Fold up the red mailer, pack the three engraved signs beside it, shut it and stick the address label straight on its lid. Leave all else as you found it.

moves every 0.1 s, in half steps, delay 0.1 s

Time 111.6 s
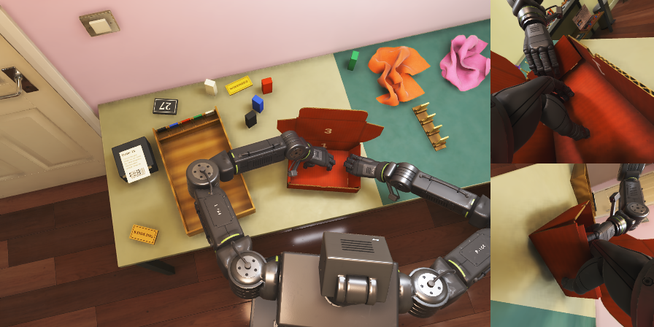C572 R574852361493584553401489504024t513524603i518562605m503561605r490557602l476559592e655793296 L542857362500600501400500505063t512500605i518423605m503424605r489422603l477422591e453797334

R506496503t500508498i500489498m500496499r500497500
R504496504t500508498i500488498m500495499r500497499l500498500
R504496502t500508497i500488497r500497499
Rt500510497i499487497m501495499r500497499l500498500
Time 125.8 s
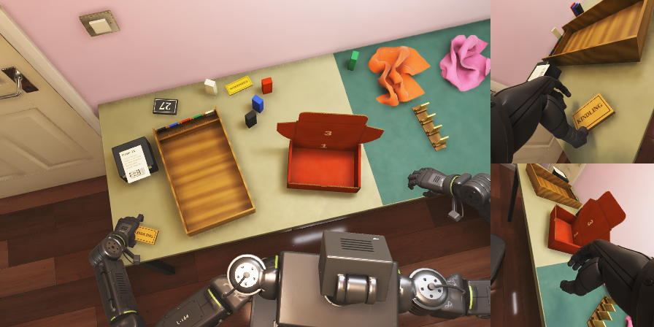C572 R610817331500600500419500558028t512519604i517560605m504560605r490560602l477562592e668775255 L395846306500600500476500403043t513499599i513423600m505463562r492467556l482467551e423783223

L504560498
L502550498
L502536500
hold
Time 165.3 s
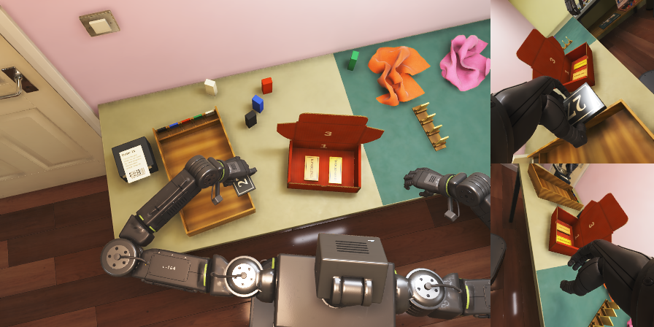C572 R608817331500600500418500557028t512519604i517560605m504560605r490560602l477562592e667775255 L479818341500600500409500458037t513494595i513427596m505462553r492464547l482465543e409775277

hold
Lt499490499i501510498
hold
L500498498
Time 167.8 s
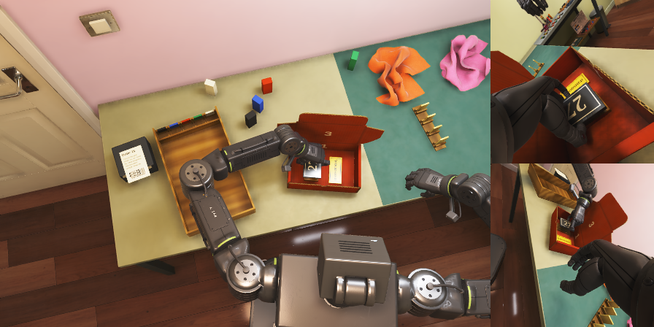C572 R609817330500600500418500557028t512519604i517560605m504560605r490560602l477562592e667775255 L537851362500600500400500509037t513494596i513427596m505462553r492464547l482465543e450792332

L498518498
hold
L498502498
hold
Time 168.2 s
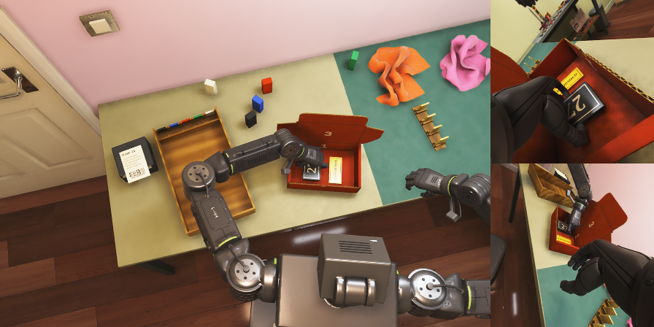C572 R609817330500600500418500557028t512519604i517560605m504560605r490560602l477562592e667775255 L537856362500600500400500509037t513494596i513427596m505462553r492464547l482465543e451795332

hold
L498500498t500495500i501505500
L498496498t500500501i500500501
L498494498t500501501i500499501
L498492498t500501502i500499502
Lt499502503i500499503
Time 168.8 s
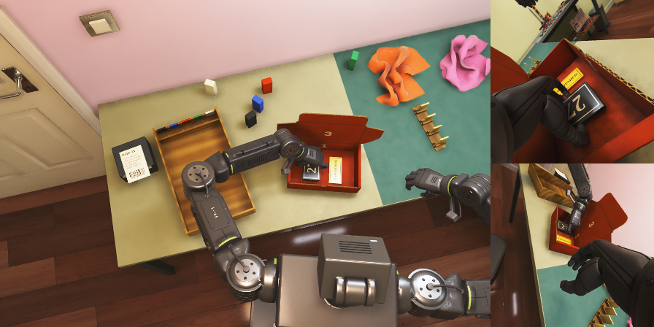C572 R609817330500600500418500557028t512519604i517560605m504560605r490560602l477562592e667775255 L537855362500600500400500509039t513496596i513425597m505462553r492464547l482465543e450795332

Lt500502504i500498504
Lt501502504i500498504
Lt501501502i500498503m500501504r500502502l500501503
Lt500502501m500500505r500503503
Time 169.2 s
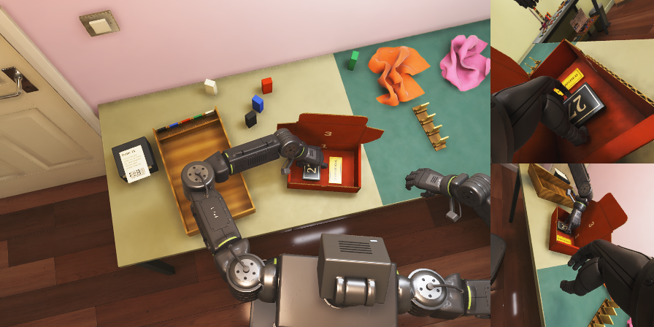C572 R609817330500600500418500557028t512519604i517560605m504560605r490560602l477562592e667775255 L537855362500600500400500509043t513498601i513422602m505462553r492464547l482465543e450795332

Li500499500m500500505r500500504l500502505
Lm500500505r500500504
Lm500501504l500500502
L498500498m500501503l501500501
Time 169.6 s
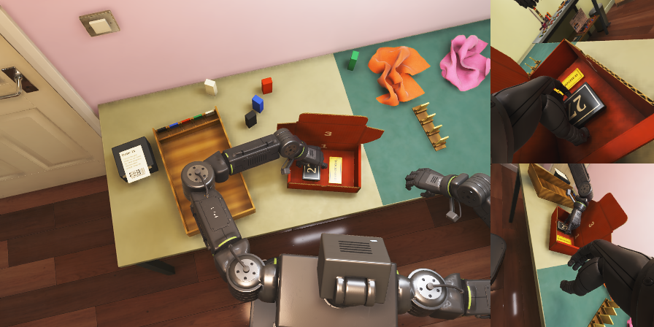C572 R609817330500600500418500557028t512519604i517560605m503560605r490560602l477562592e667775255 L537855362500600500400500509045t513500602i513421602m505463560r492466552l482467548e450795332

L496500498m500500502r500500502l501500501
hold
Lr500500502l500500501
Ll500500501
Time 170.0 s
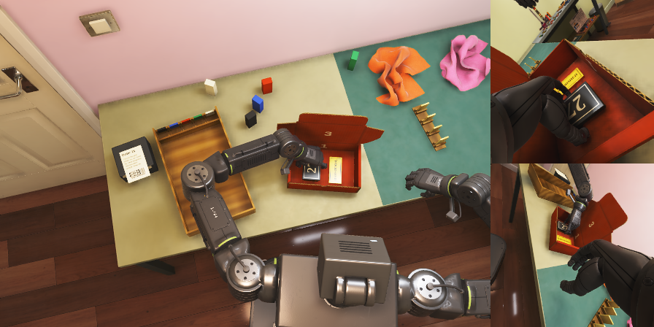C572 R609817330500600500418500557028t512519604i517560605m504560605r490560602l477562592e667775255 L536855362500600500400500509045t513500602i513421602m505463562r492466555l482467549e450795331

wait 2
L508460497
L516422497
L516390497
L508382495500498500500e495442508
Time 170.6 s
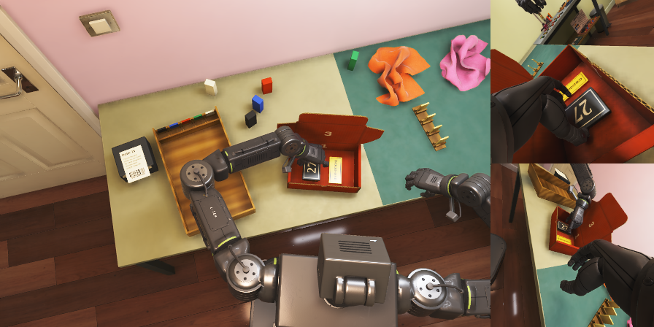C572 R609817330500600500418500557028t512519604i517560605m504560605r490560602l477562592e667775255 L538848362500600500400500509045t513500602i513421602m505463562r492466555l482467550e450793332

L479392492500496500500e476444496
L449408488498494500500e452448480
L416434483498494500500
L396458479498494500500
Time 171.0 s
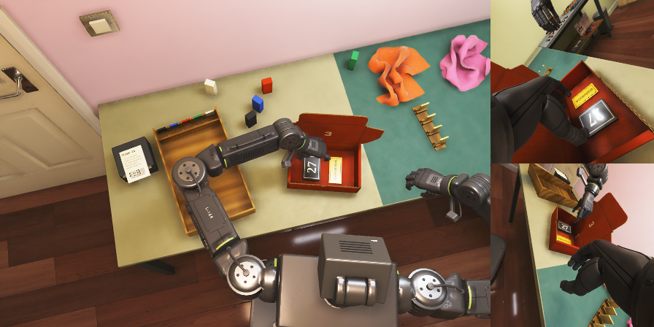C572 R609817330500600500418500557028t512519604i517560605m504560605r490560602l477562592e667775255 L534831361500600501400500506045t513500602i513421602m505463562r492466555l482467550e447784332

L384474476500494500500
L380482476500492500500
L379484474498492500500
L386484476
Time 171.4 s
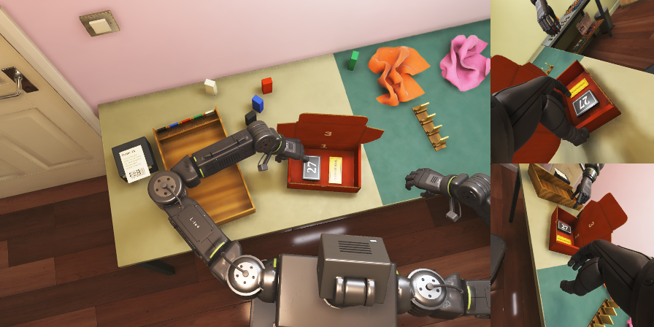C572 R609817330500600500418500557028t512519604i517560605m504560605r490560602l477562592e667775255 L516826357500600501400500502045t513500602i513421602m505463562r492466555l482467550e432781322

L416488481498496500500
hold
hold
hold
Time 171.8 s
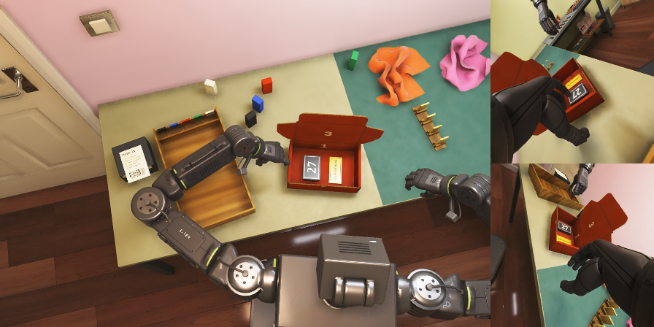C572 R608817330500600500418500557028t512519604i517560605m504560605r490560602l477562592e667775255 L504825355501600500400501500045t513500602i513421602m505463562r492466555l482467550e423780311

hold
hold
L498500498t504498501i500497500m500500501
Lt526484501i502488498m499501513r500501506l500500501
Lt544464492i505473491m498476538r499494527l500500514
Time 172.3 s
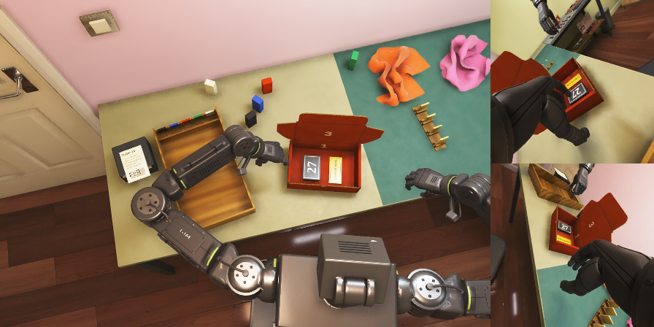C572 R609817330500600500418500557028t512519604i517560605m504560605r490560602l477562592e667775255 L503825355500600500400500500045t514500602i512421602m505463563r492466555l482467550e423780311

Lt544445477i506469486m498431536r495461545l493482534
Lt520437465i508473483m499415510r495423527l485446530
Lt490445466m500437488r495424501l484436509
Lt483467480m501473485l488452489
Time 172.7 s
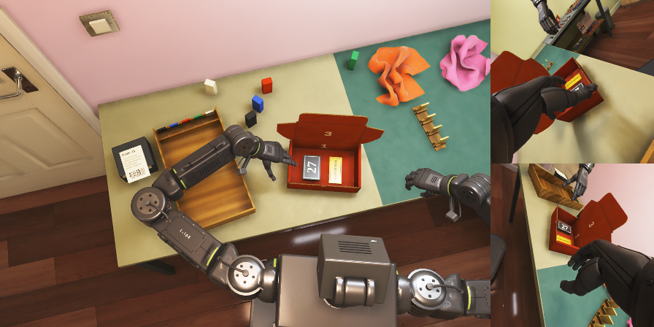C572 R609817330500600500418500557028t512519604i517560605m503560605r490560602l477562592e667775255 L503825355500600500400500500039t567446582i519387589m503402605r489428602l476448585e423780311

Li501498497m500491492l497480489
Lt493496499i500499498m500494494r499493493l501493494
R481504508502502502500t500494500i500506500m500506500r499506500l500506500 L488502503500498500500r500495494l502496496
R446512523502504504500t500488500i500512500m500512500r499512500l500511500 L469508513502494498500t497499500r500496496l501497496
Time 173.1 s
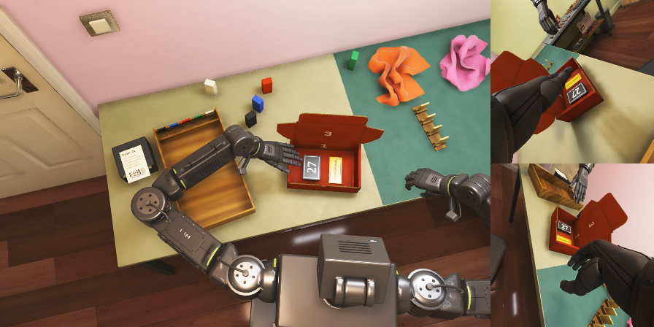C572 R609817330500600500418500557028t512519604i517560605m504560605r490560602l477562592e667775255 L503825355500600500400500500024t550414562i522380582m503373588r485382586l466399575e423780311

R413520539504506506500t500484500i500516500m500516500r500515500l500515498 L450514522501490494500e482498473
R392524549507508507500t500482500i500517500m500517500r500517500l500514496 L438518527501488492500
R386524552507508507500i500512500m500512500r500512500l500510496 L434520530501486492500
R384524550509510509500r500507500 L436520527501486492500r500499499
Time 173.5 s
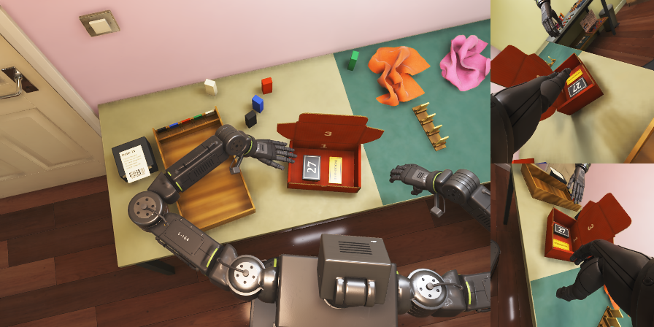C572 R598820336498600502420497559062t512503605i517577605m503577605r490577602l476578590e666778266 L497827358503600500400503496025t547413562i522380581m503371586r485378582l467398574e420780307

R384524550509510509500r500503500 L436520528501486492500
R384526552509510509500 L436520528501488492500
R384526552509508509500e445538613 L438518531501488492500r500499499
R384526552509508509500e435540610 L441518535501488492500l499498497
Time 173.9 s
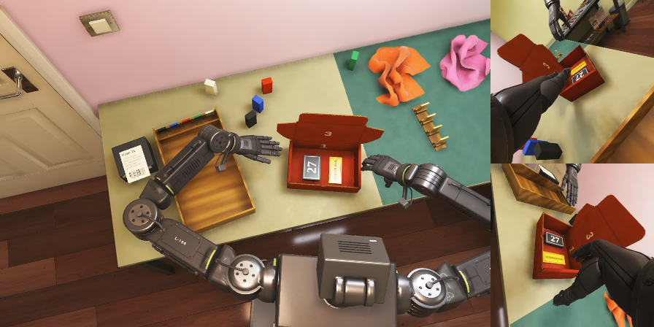C572 R579824344493600506423491563075t512496604i517583605m503583605r489584602l476584588e661784284 L487830363508600501401508488025t546413562i522380581m503371586r485377581l467398573e417781302

R386526552509508509500e428542602 L454516544501488494500
R386528552507508507500e422546597 L472516553501486494500
R398542547504506506500e421548583 L491512561501488494500
R413566539e427554562 L508508566
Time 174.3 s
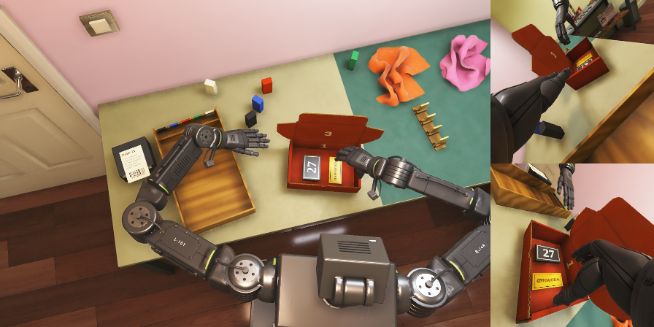C572 R560829353489599510426486566075t512496604i517583605m503583605r489584602l476584588e650791302 L479833370512599502403512481025t546413562i522380581m503371586r485377580l467398573e417782302

R438592527e441560537 L516506567
R459614516e455564516 L522504566
R479608508e470560501 L531502560
R490586501 L544500546
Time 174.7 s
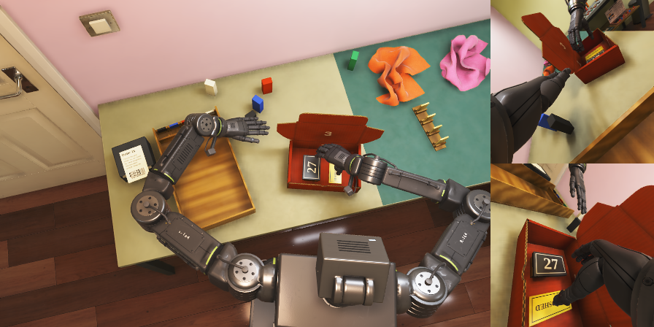C572 R548841359488599510428484567075t512496604i517583605m503583605r489584602l476584588e640800310 L480835381514599502403514478025t546413562i522380581m503371586r485377580l466398573e423785310

R500558498 L557500529
R502542496 L565498511
R502528498 L558498499
R502522498 L540498495l500499498
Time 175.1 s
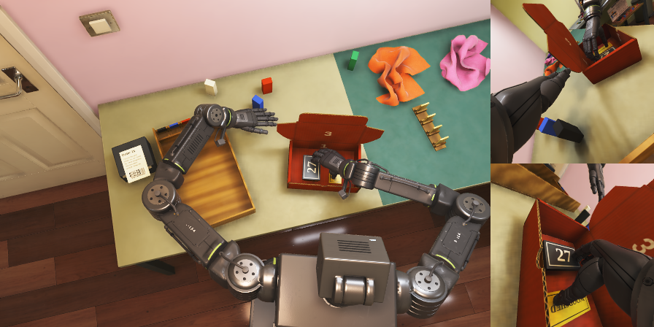C572 R546853360488599511428483567075t512496604i517583605m503584605r489584602l476584588e637806309 L488835387514599502403514478025t546413562i522380581m503371586r485377580l466397573e428786317

Rt501499500 Ll500498498
Ll500499498
hold
Rm501500502 Ll500499498
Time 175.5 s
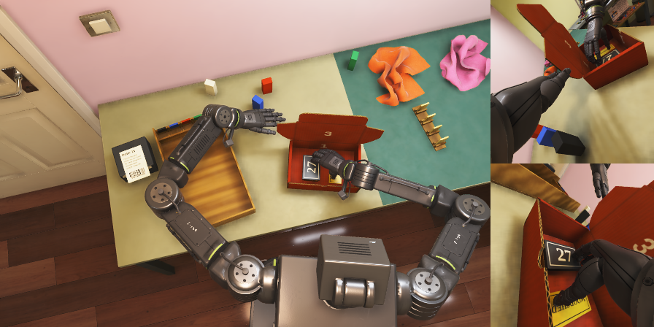C572 R546853360488599512428483567076t512495604i517583605m503584604r489584602l476584588e637806309 L493835387514599503403514478025t546413562i522380581m503371586r485377580l467397572e430786318

Rt502500500 Ll500498498
hold
Ri501501500 L500500502
Rt502499500m500499502 L502500502l499499498
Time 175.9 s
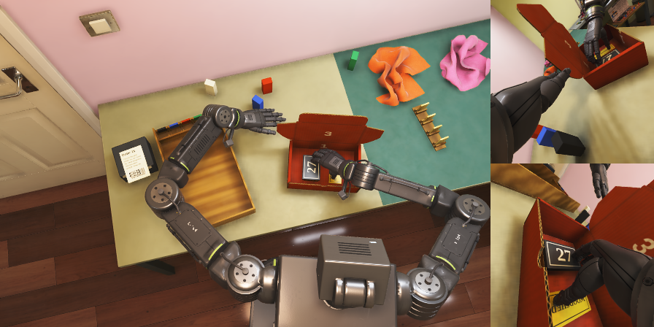C572 R546853360488599512428483567076t512495604i517583605m503584605r489584602l476584588e637806309 L493835387514599503403514478025t546413562i522380581m503371586r485377580l467396571e430786318

L502500502
Ri500499500
Ll500499499
hold
hold
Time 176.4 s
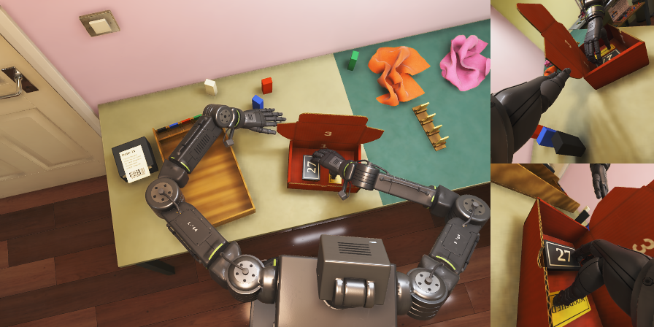C572 R546853360487598512428482567076t512495604i518583605m503584605r489584602l476584588e637807309 L493835387514599503403514478025t546413562i522380581m503371586r485377580l466397572e430786318

L494494480500514500500l500499498
Rt503499500 L488488459500524500500
Rm500500502 L491482439500524500500e474486474
L500480430500512500500i500501501l500499499
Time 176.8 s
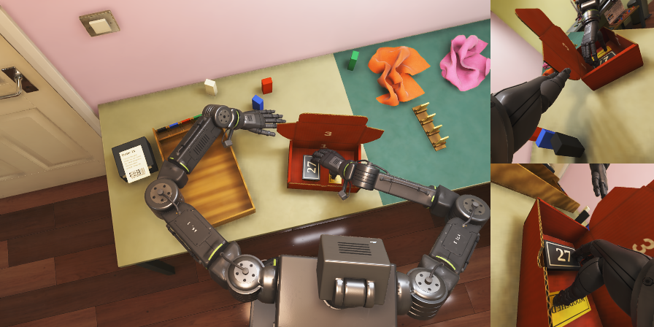C572 R546853360487598512428482567076t512495604i518583605m503584605r489584602l476584588e637806309 L492834384514599502402514483025t546413562i522380581m503371586r485377580l466396571e429786317

L512480427500502500500
L520482426498492500500
L530484429498482500500i503499500l500499499
L538484433498472500500i504498499
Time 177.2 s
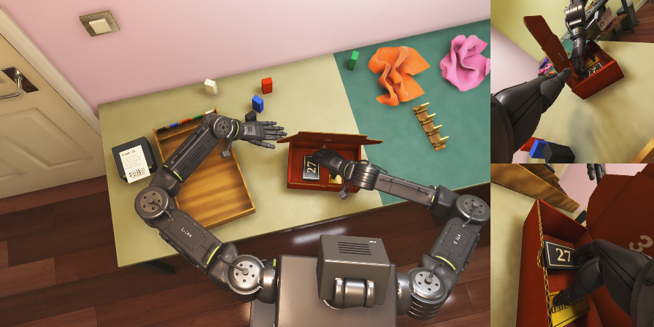C572 R546853360487598512428482567076t512495604i518583605m503583605r489584602l476584588e637806308 L493831373513599502402514487023t546413562i518382584m503371586r485377580l466396571e423783311

L551486439500462500500i507497497
L560490447500458500500i508496495
Rt503500501 L567494458500454498500i509496495
L574498470500454498500i507496496m503499499
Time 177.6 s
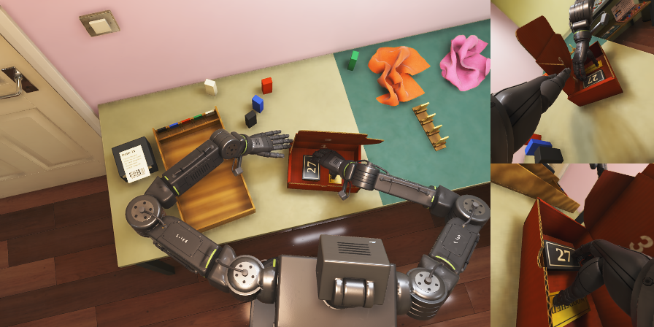C572 R546853360487598512428482567076t512495604i518583605m503583605r489584602l476584588e637807308 L499829363512599504406513467023t546413562i520381583m501372586r485377580l467395570e419781305

L575502486500452498500i500499499m506498498
L574502500500452500500i497501501m504498497
L569502512502450500500m505497497
L564502519502452500500m505497497e549516560
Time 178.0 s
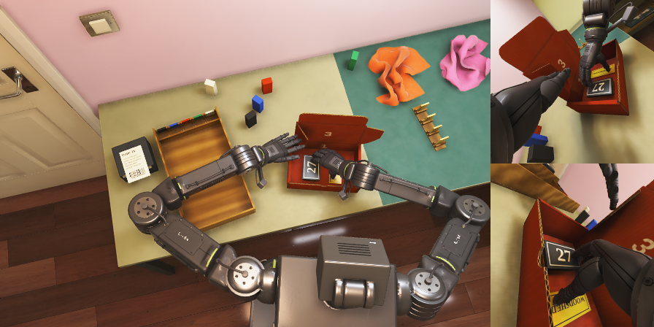C572 R546853360487598512428482567075t512496605i518583605m503584605r489584602l476584588e637807308 L510829360511599507419513443024t547413562i524379580m502373587r485377580l467395570e421781309

L552500524502460498500m504497497e545510552
Rm501500502 L536500527502474498500m502499498e535508539
L515500513502490500500r500501501
Rt503499499 L497500494500504500500m500499498r500501501
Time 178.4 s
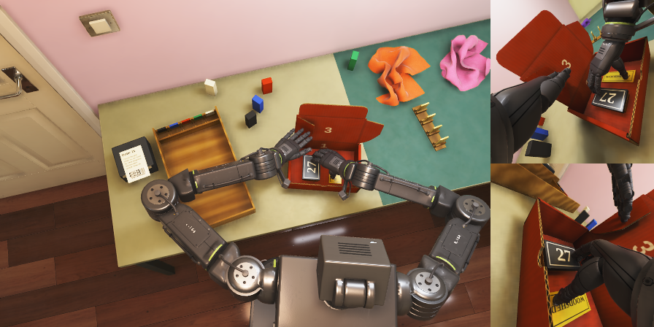C572 R546853360487598512428482567075t513496605i518583605m503584605r489584602l476584588e637807309 L519830363510599510434514426025t547413562i523380581m506371586r485377581l467395570e428783317

L477500484500520502500m499498498
Rm500500501 L462500483500532500500
Rt503499499 L451498486500540500500m498499499
L447498488498542500500m498499498
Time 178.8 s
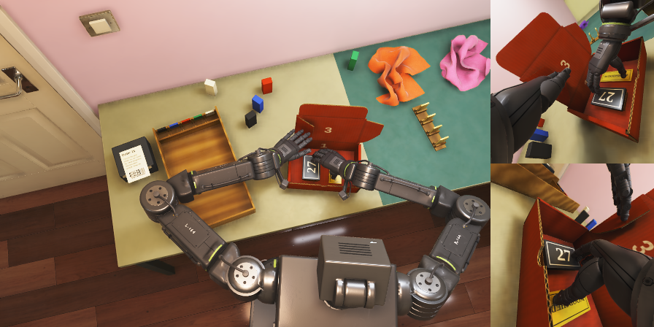C572 R547853360487598513428482567076t513495604i518583605m504584606r489584602l476584588e637807308 L517830361510599510429514431025t547413562i523380581m506370585r485378582l467395570e426783315

Rt503499500 L443498495498544500500m498499498
Rm499499501 L442496501500544500500m498500500
L439498511500544500500m498500500
L440498521500542500500
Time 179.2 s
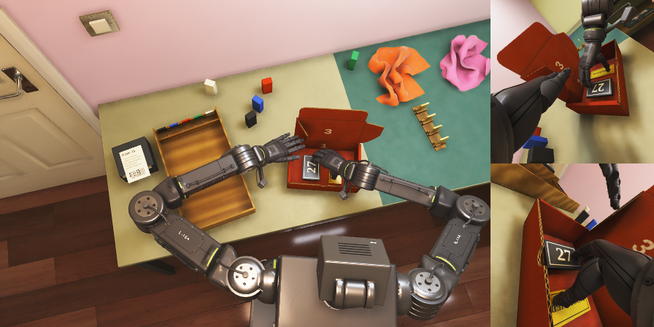C572 R547853360487598512428482567076t513495604i518583605m504584605r489584602l476584588e637807308 L508829360511599507414513450025t547413562i523380581m504370584r485378582l467395570e420780307

Rt503499501 L442502531500542500500m499501501
L443502533500540498500m500501501
L428500508500530498500m501501501
L424492476500516500500
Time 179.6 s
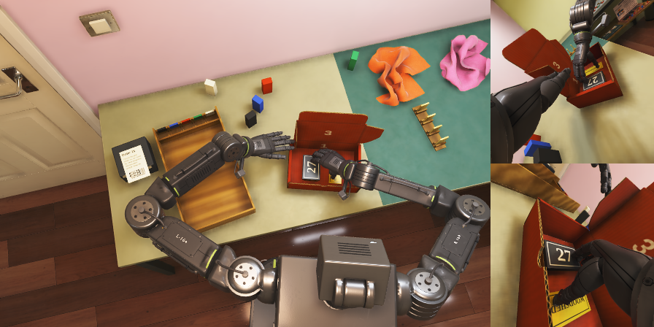C572 R546853360487598512427482567076t513495605i518583605m503584605r489584602l476584588e637806309 L498829364513599504405513472025t547413562i523380581m503371585r485378582l467395570e419781305

Rm500499502 L468490451499498506500
L531488441497486510500e491480485
L587490440495478514500e510480521
Rt503499499 L612490442495476514500e524482546
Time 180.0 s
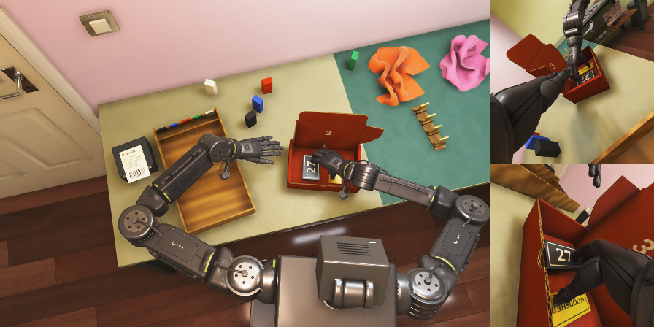C572 R546853360487598512428482567076t512495605i518583605m503584605r489584602l476584588e637807308 L492828358511599503404512475025t547413562i523380581m504371585r485378582l467395570e416780299

L617490442495476514500e537488563
L612490444495476514500
L581492459
L544494478498490504500
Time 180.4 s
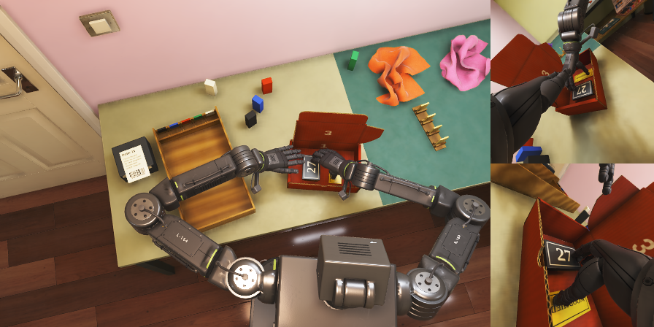C572 R546853360487598512428482567076t513495604i518583605m503584605r489584602l476584588e637807309 L509827349502600501407502462025t547413562i523380581m504371585r485378582l467395570e421777308

hold
hold
L500500500
hold
